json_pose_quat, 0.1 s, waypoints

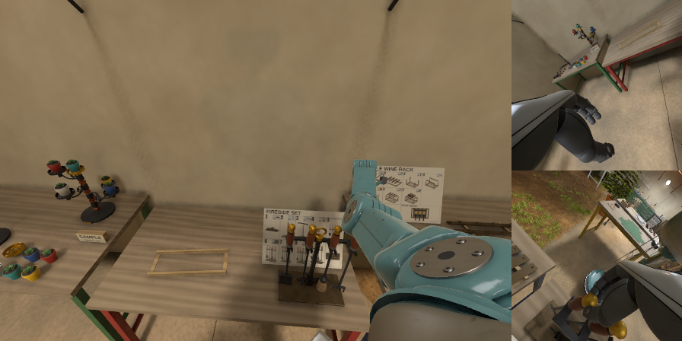R 233 -672 1079, 15 -12 -98, -75 64 -19, 19, tips 15 28 124, 21 64 125, 4 59 125. L 95 420 933, 0 0 -100, -100 0 0, 49, tips 15 -15 124, 21 -79 126, 4 -79 125. Base. Head -41 33. Camera 82 -58 1656, 64 -55 -54, -65 -76 0
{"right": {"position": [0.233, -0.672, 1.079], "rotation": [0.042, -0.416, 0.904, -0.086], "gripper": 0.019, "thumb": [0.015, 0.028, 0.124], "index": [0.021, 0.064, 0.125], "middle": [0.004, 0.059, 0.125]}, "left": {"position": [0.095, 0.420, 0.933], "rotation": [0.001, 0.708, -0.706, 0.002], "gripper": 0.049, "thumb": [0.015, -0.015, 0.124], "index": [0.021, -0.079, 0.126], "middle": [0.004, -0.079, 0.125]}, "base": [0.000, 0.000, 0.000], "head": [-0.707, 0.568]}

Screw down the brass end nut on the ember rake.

{"right": {"position": [0.232, -0.673, 1.080], "rotation": [0.042, -0.418, 0.903, -0.087], "gripper": 0.021, "thumb": [0.015, 0.027, 0.124], "index": [0.021, 0.066, 0.125], "middle": [0.004, 0.061, 0.126]}, "left": {"position": [0.095, 0.419, 0.932], "rotation": [0.001, 0.708, -0.706, 0.001], "thumb": [0.015, -0.014, 0.124]}, "head": [-0.694, 0.568]}
